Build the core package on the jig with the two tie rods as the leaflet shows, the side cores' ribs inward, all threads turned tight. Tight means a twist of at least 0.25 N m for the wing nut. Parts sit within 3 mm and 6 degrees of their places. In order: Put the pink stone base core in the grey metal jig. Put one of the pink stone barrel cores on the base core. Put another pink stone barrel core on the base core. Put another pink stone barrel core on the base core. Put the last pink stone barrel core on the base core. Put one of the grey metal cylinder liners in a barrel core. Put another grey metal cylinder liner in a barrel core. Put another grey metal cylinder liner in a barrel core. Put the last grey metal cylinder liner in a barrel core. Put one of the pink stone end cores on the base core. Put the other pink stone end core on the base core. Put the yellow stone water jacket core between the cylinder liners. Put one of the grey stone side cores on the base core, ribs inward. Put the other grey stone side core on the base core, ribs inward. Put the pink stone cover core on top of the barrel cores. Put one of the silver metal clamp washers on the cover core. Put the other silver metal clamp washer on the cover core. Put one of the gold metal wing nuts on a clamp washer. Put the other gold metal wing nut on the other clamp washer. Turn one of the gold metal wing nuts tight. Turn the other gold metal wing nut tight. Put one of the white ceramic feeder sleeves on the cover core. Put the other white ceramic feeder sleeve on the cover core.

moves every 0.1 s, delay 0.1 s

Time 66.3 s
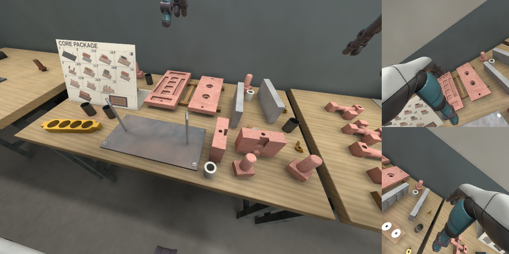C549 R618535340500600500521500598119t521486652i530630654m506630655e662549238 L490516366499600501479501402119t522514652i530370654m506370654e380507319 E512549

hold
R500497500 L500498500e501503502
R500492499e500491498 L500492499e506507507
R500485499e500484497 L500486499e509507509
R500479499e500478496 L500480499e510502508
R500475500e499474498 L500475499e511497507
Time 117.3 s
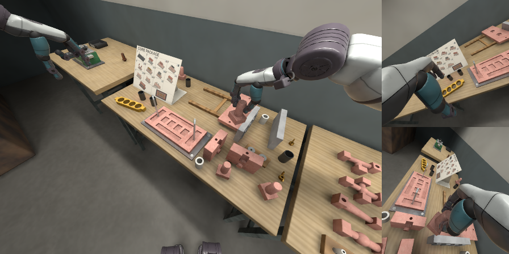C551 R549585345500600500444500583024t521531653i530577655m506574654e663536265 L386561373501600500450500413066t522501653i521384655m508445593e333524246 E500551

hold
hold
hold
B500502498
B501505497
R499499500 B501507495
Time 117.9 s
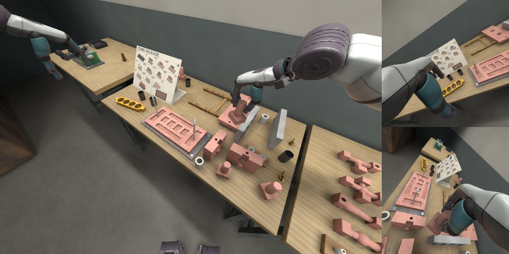C551 R549585345500600500444500583024t521531653i530577655m506574654e663536266 L386561373500600500450500413066t522501653i521384655m508445593e333524246 E500551

B501508495
B501510493
B502512492
B502513490
B503515489
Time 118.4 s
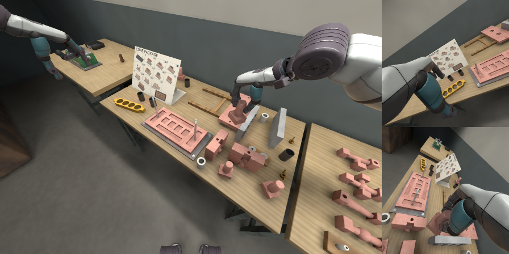C551 R549585345500600500444500583024t521531653i530577655m506574654e663536266 L386561373500600500450500413066t522501653i521384655m508445593e333524246 E500551

B503517488
L499500500 B503518487
B503520486
B503521485
B504523484
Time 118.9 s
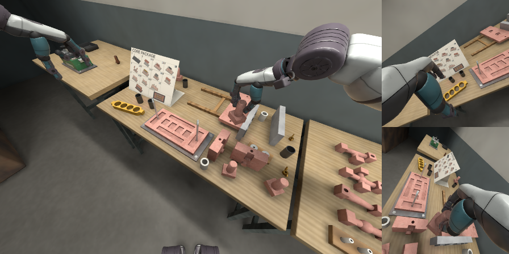C551 R549585345500600500444500583024t521531653i530577655m506574654e664536266 L386561373500600500450500413066t522501653i521384655m508445593e334524245 E500551

B504525483
B504526482
Rt504522494i499484494m500494498 B505527480
B505529479
B505531479
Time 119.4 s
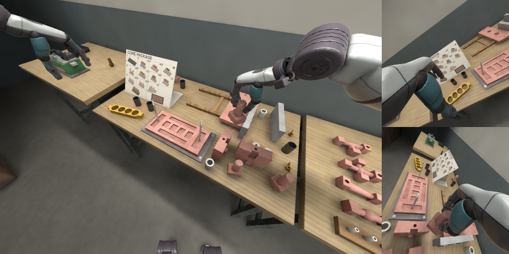C551 R549585345500600500444500583024t522531653i529577655m506574654e664536267 L386561373500600500450500413066t522501653i521384655m508445593e334524245 E500551

B505532478
B506532477
B506533476
B506535475
B506536475
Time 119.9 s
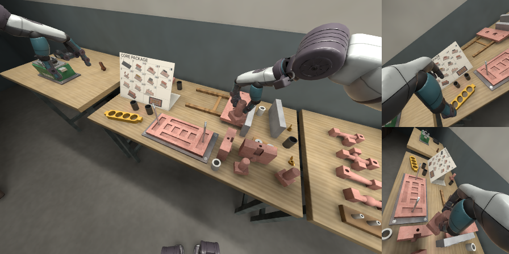C551 R549585345500600500444500583024t522531653i529577655m506574654e664536267 L386561373500600500450500413066t522501653i521384655m508445593e334524245 E500551

B506537474
B506537474
B507538473
B507539472
Rt502522494 B507540471
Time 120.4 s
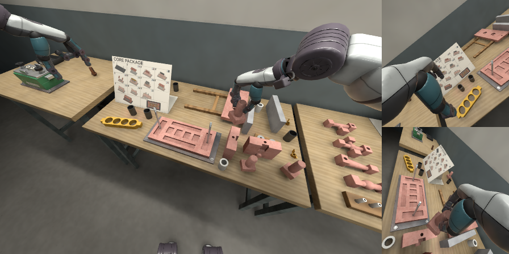C551 R549585346500600500444500583024t522531653i529577655m506574654e664536267 L386561373500600500450500413066t522501653i521384655m508445593e335524245 E500551

B507540471
B507541472
B507541471
B507541471
B507542470
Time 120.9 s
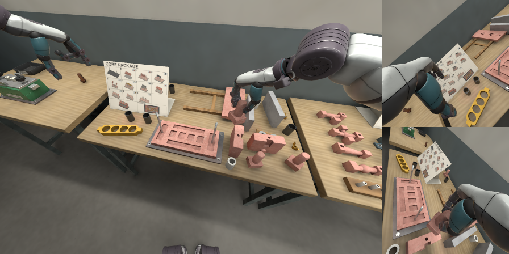C551 R549585345500600500444500583024t522531653i529577655m506574654e665536267 L386561373500600500450500413066t522501653i521384655m508445593e335524244 E500551

B507542470
B508542470
B508542471
B507542471
B507542470
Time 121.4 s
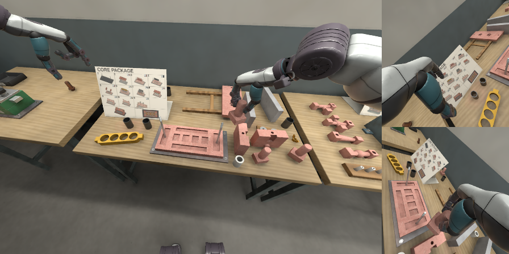C551 R549585345500600500444500583024t522531653i529577655m506574654e665536267 L386561373500600500450500413066t522501653i521384655m508445593e335524244 E500551

Rt501522494 B507541470
B507541471
B507541471
B507541471
B507540472
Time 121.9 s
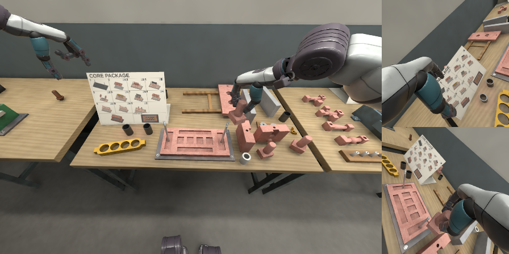C551 R549585345500600500444500583024t521531653i529577655m505574654e664536267 L386561373500600500450500413066t522501653i521384655m508445593e335524244 E500551

B507539473
B507538473
B507538473
B506537473
B506536474
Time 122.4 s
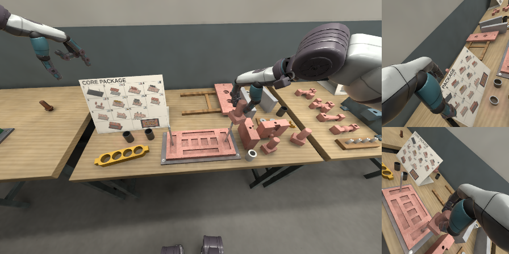C551 R549585345500600500444500583024t521531653i529577655m505574654e664536267 L386561373500600500450500413066t522501653i521384655m508445593e334524244 E500551

B506535475
B506534476
B506533477
B505532478
B505531478
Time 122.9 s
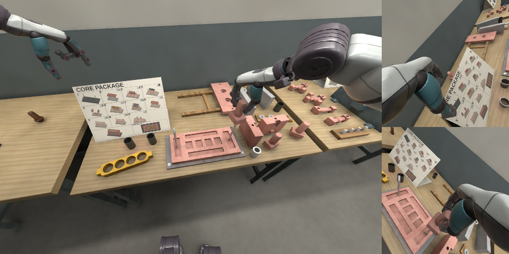C551 R549585345500600500444500583024t521531653i529577655m505574654e664536266 L386561373500600500450500413066t522501653i521384655m508445593e334524245 E500551

B505529479
B505528480
B504527481
B504525482
B504524483
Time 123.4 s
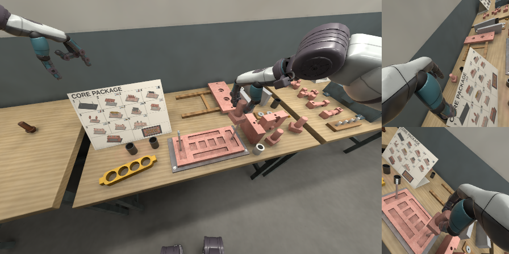C551 R549585345500600500444500583024t521531653i529577655m505574654e664536266 L386561373500600500450500413066t522501653i521384655m508445593e334524245 E500551

B504522485
B503521486
B503519487
B503517487
B503515489
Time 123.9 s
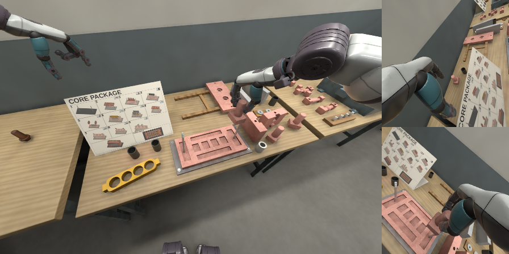C551 R549585345500600500444500583024t521531653i529577655m505574654e664536266 L386561373500600500450500413066t522501653i521384655m508445593e334524245 E500551

B502514490
B502512491
B501511492
B501509494
B501507496
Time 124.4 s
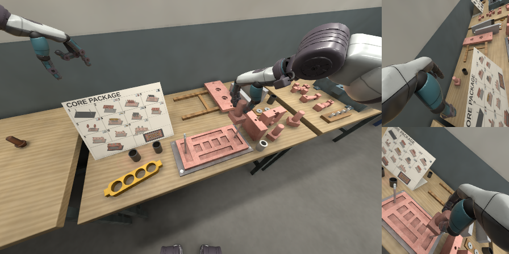C551 R549585345500600500444500583024t521531653i529577655m505574654e664536266 L386561373500600500450500413066t522501653i521384655m508445593e333524246 E500551

B501505497
B501503498
hold
hold
hold
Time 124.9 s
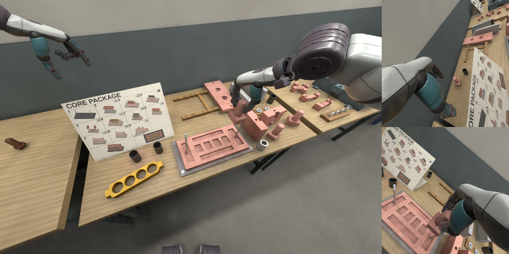C551 R549585345500600500444500583024t521531653i529577655m505574654e663536265 L386561373500600500450500413066t522501653i521384655m508445593e333524246 E500551

hold
hold
hold
R498509500
R497520499
R495536498500499500500
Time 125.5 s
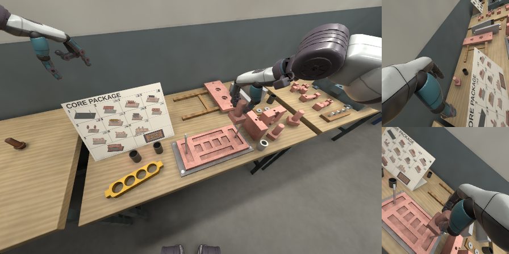C551 R549586346500600500444500583024t521531653i529577655m505574654e663536266 L386561373500600500450500413066t522501653i521384655m508445593e333524246 E500551

R495547499
R495552499e498515504
R497548499
R498534499
R499520499
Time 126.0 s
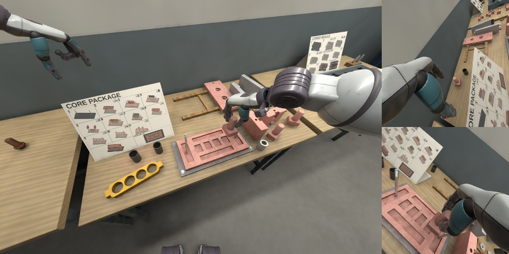C551 R546609345500600500444500583024t521531653i529577654m505574654e662544268 L386561373500600500450500413066t522501653i521384655m508445593e333524246 E500551

R500508500
R500504499
R500501500
hold
hold
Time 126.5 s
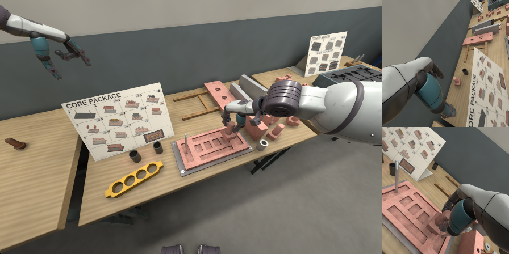C551 R546616345500600500444500583024t521531653i529577654m505574654e662547268 L386561373500600500450500413066t522501653i521384655m508445593e333524246 E500551

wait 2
R500500500
R499503501
R499505501
R500505500501500500500
R500505500t501522494m501495498
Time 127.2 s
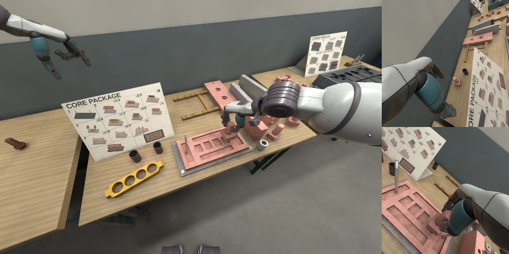C551 R546617345500600500444500583024t521531653i529577654m505574654e661547268 L386561373500600500450500413066t522501653i521384655m508445593e333524246 E500551

R500505500
R500505500
R500505500
R500505500
R500505500
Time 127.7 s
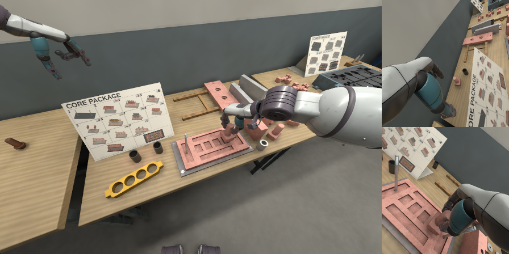C551 R546620345500600501444499583024t521531653i529577654m506575654e661549268 L386561373500600500450500413066t522501653i521384655m508445593e333524246 E500551

R500505500
R500505500
R500505500
R500505500
R500505499
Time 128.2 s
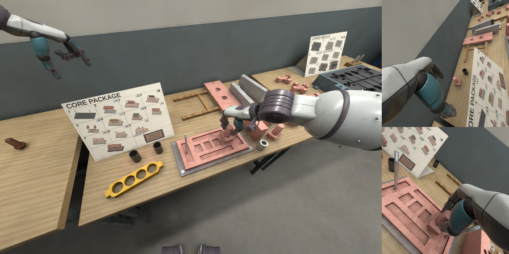C551 R546623345500600501444499583024t521531653i529577654m506575654e661550269 L386561373500600500450500413066t522501653i521384655m508445593e333524246 E500551

R500505499
R500504500
R500502500
hold
hold
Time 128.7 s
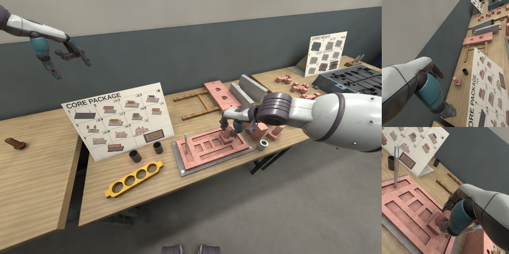C551 R546626345500600501444499583024t521531653i529577654m506575654e661551269 L386561373500600500450500413066t522501653i521384655m508445593e333524246 E500551

Rt501511498i500492498m500497499
R500499500t500499500i500499500m500499500
Ri500501500m500501500
R500499500
Rt500500499i500501500m500501500
Ri500501500m500501500
R500497500t500496500i500505500m500506500
R500494500t501493500i500511499m500514499
R500489500t501492501i500511500m500514500
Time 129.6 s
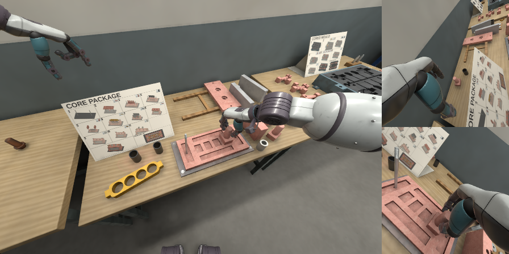C551 R546624345500600501444499583034t520527653i530582655m506580655e661551269 L386561373500600500450500413066t522501653i521384655m508445593e333524246 E500551

R500481500t501501500i500502500m500504500e502490499
R504469501500502500500t500501500i500501500m500501500e504484496
R510459501499504500500t500498500i500503500m500503500
R521455503499508500500t500497500m500505500
R534457505500513500500t500499500
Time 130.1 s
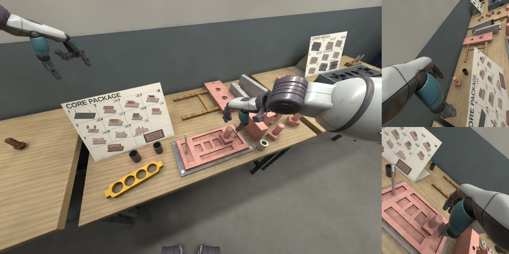C551 R549610346500600501447499585048t521522653i530591655m506591654e662545266 L386561373500600500450500413066t522501653i521384655m508445593e333524246 E500551

R544469507500518500500t500501500
R550485507499520500500i500501500
R552502508499521500500t500501500
R553513509500521500500e507498474
R552519508500521499500
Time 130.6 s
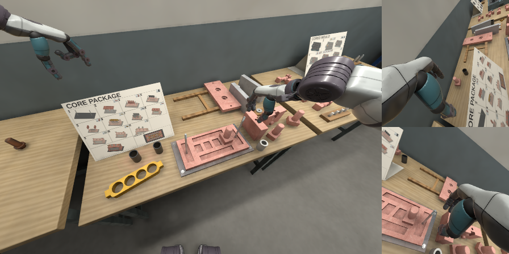C551 R573600349499600500478500598050t521522653i530593655m506593655e668541252 L386561373500600500450500413066t522501653i521384655m508445593e333524246 E500551

R551520508500521499500
R551522507500521499500
R552522508500521499500
R552522508500521499500
R550521508500520500500
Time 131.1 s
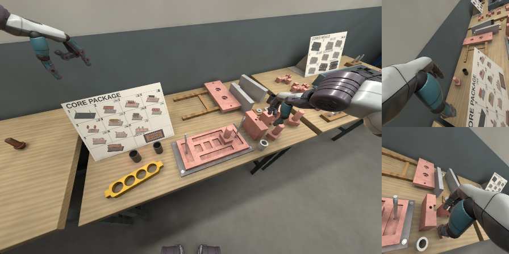C551 R601611354499600500517500599050t522522653i530593655m506593655e671542241 L386561373500600500450500413066t522501653i521384655m508445593e333524246 E500551

R542520507500517499500
R532518505500513499500
R517515503500507499500
R506512501
R499507500
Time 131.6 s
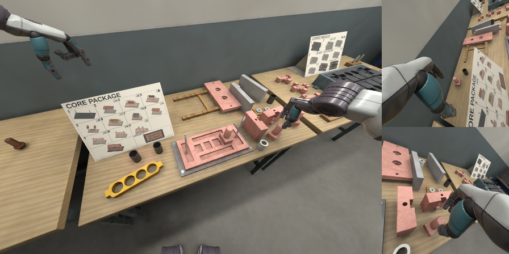C551 R618620357499600499539501592050t522522653i530593655m506593655e672543238 L386561373500600500450500413066t522501653i521384655m508445593e333524246 E500551

hold
hold
hold
R500506499
R499513498501499499500
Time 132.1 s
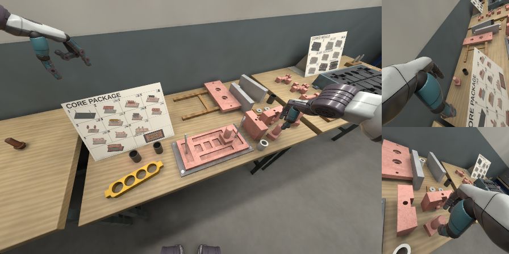C551 R617621356500600500539500592050t522522653i530593655m506593655e672543238 L386561373500600500450500413066t522501653i521384655m508445593e333524246 E500551

R499521499
R500524500t500502500i500498500m500498500e499502505
R500520500t500505500i500495500m500495500e499500505
R500513500i500495500m500495500
R500507500t500504500i500495500m500495500
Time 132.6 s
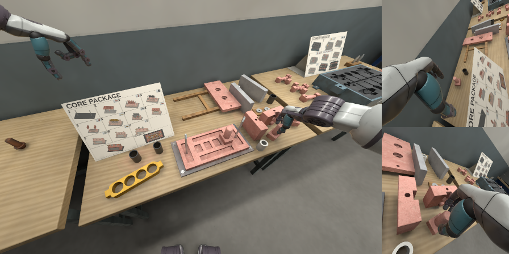C551 R617631356501600500538500592044t522525653i530590655m506590655e671545240 L386561373500600500450500413066t522501653i521384655m508445593e333524246 E500551

Rt500504500i500495500m500495500
Ri500495500m500495500
Rt500504500i500495500m500495500
Rt500504500i500495500m500495500
Rt500504500i500495500m500495500
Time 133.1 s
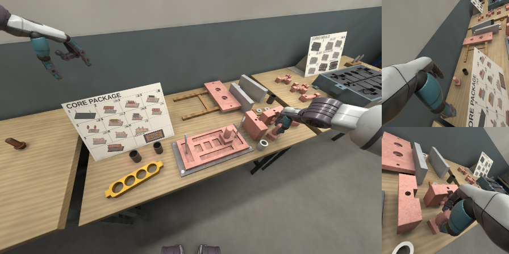C551 R617633356501600500538499592032t522530653i530582655m506582655e671545240 L386561373500600500450500413066t522501653i521384655m508445593e333524246 E500551

Rt500499500i500495500m500495500
Ri500499500m500495500
R500500500t500505499i500497499m500499499
Rt501516497i500492498m500498499
Rt501523494i500487496m500496497
Rm500494498
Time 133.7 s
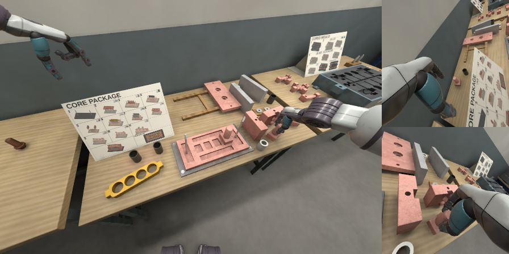C551 R617632356501600500538499592027t522531653i530579655m506578655e671545240 L386561373500600500450500413066t522501653i521384655m508445593e333524246 E500551

Rt502521495i500486496m501493498
Rm501493498
R500498500t502521494i499485495
R500491500t502522494m500493497
R499479500t502523494i499484495
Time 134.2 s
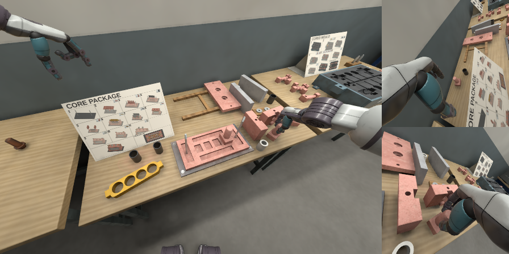C551 R617632356501600500538500592025t522533653i530579655m506578655e671545240 L386561373500600500450500413066t522501653i521384655m508445593e333524246 E500551

R495460499500498500500
R490444498500495500500
R486436497500493500500
R481438496499492500500
R468449494499486500500
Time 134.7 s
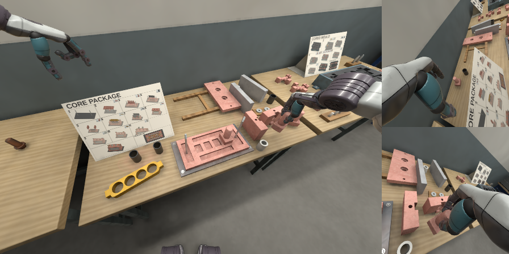C551 R613607355501600501531499595024t522533653i530579655m505578654e672541236 L386561373500600500450500413066t522501653i521384655m508445593e333524247 E500551

R455462493500480500500
R449470491500477501500
R447471490499477501500e498494515
R447471490499477500500e497492519
R446471490500476500500
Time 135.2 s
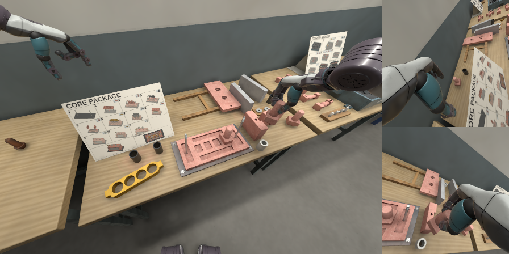C551 R589589350501600501495499600024t522533653i530579655m505578654e671538240 L386561373500600500450500413066t522501653i521384655m508445593e333524246 E500551

R446474490500476501500
R446478490499476501500
R445487490499475501500
R443497490499475501500e489496534
R445513490500476501500
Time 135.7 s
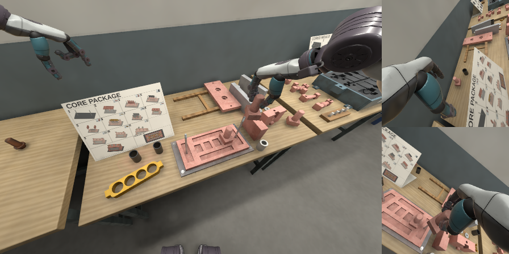C551 R561578345501600501453500588024t522533653i530579655m505578654e668536254 L386561373500600500450500413066t522501653i521384655m508445593e333524246 E500551

R448525490500477501500
R451535490499478501500
R455538492499480501500e483513534
R471545495500487501500e489515521
R489550498e495518507
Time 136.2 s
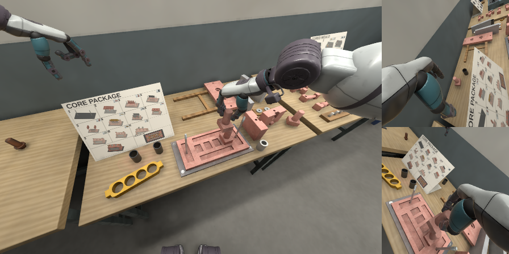C551 R535594340500600500423500564024t522534653i530579655m505578654e660540272 L386561373500600500450500413066t522501653i521384655m508445593e333524246 E500551

R500547499e499518499
R501538499
R500526499
R499515500
R499506500
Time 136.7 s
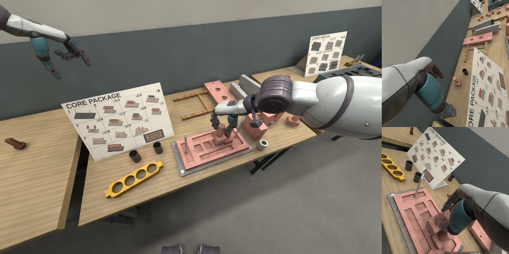C551 R534613339499600501422499563024t521534653i530579655m505577654e658548274 L386561373500600500450500413066t522501653i521384655m508445593e333524246 E500551

R500503500
hold
R501500500
hold
hold
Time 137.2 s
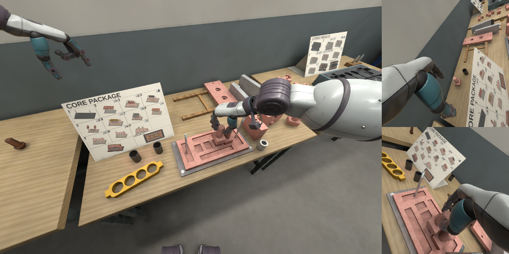C551 R534615340499600501422499563024t521534653i530579655m505577654e658549274 L386561373500600500450500413066t522501653i521384655m508445593e333524246 E500551

hold
R499500500
R499502501500499499500
R499504502
R500505502
R500505501
R500505500
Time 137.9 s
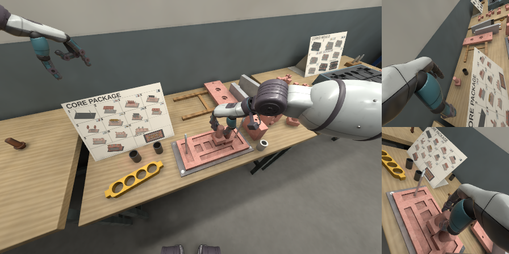C551 R534617340500600501421500562024t521534653i530579655m505577654e658549275 L386561373500600500450500413066t522501653i521384655m508445593e333524246 E500551

R500504499t503522493i499483494
R500505499
R500505500
R500505500
R500505500
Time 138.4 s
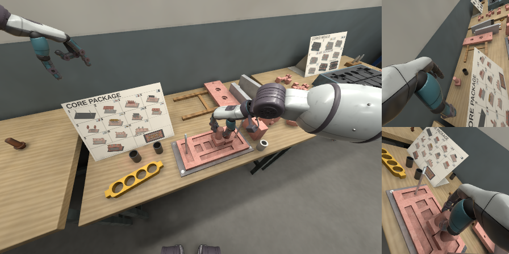C551 R534620340500600501421500562024t522534653i531579655m505577654e657551275 L386561373500600500450500413066t522501653i521384655m508445593e333524246 E500551

R500505500
R500504500
R500504500
R500505499
R500506499
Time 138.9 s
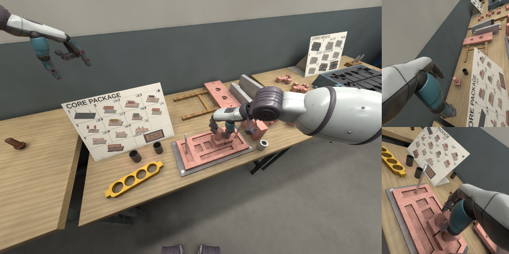C551 R534622340500600501421500562024t522533653i531578655m505577654e657552275 L386561373500600500450500413066t522501653i521384655m508445593e333524246 E500551

R500504500
hold
hold
hold
Rt502512498i499492498m501497499
Rt500501500i500500501m500499500
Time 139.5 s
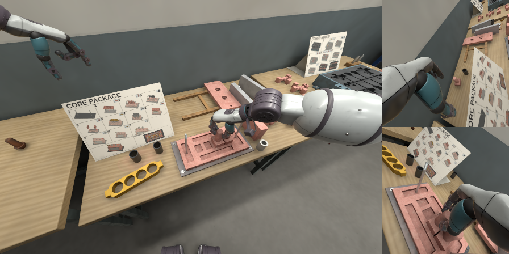C551 R534624340500600501421500562024t522533653i531578655m505577654e657553275 L386561373500600500450500413066t522501653i521384655m508445593e333524246 E500551

Rt500499500i500501500m500501500
hold
Rt500500499i500501499m500502500
R500500500i500501500m500502500
R500498500t500496500i500506500m500506500
R500494500t500493500i500510500m500510500
